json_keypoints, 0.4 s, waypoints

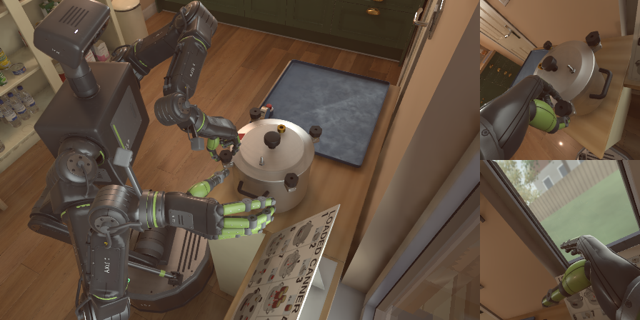R 477 -342 411, 69 68 -25, 72 -66 20, 96, tips 15 -12 123, 21 106 124, 4 106 125, -13 107 122, -28 104 102. L 392 -82 195, 0 1 -100, -87 -50 0, 17, tips 15 -25 125, 14 -71 126, 7 -44 74, -10 -40 66, -22 -39 59. Base. Camera 525 -684 898, -10 64 -77, 99 10 -4
{"right": {"points": [393.8, -423.5, 441.0, 434.9, -303.6, 399.8, 518.6, -380.4, 423.1], "thumb": [15.0, -12.1, 123.1], "index": [21.1, 105.7, 124.2], "middle": [4.0, 106.4, 125.3], "ring": [-12.5, 106.7, 121.6], "little": [-28.2, 104.4, 102.2]}, "left": {"points": [392.5, -83.3, 314.8, 376.1, -91.6, 194.8, 408.6, -72.9, 194.9], "thumb": [14.6, -24.7, 124.8], "index": [14.4, -70.8, 125.9], "middle": [6.5, -43.7, 73.9], "ring": [-9.7, -40.1, 65.8], "little": [-21.6, -39.5, 59.4]}, "base": [0.0, 0.0, 0.000]}

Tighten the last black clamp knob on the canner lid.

{"right": {"points": [393.6, -423.3, 441.0, 434.7, -303.4, 399.8, 518.5, -380.2, 423.1], "index": [21.1, 105.6, 124.3], "ring": [-12.6, 106.7, 121.6]}, "left": {"points": [393.3, -82.6, 312.4, 381.5, -81.2, 192.4, 403.4, -81.5, 192.3], "thumb": [16.3, -40.0, 120.0], "index": [17.2, -54.7, 121.2], "middle": [6.5, -43.7, 70.9], "ring": [-9.7, -40.1, 62.8], "little": [-20.6, -39.5, 56.4]}}
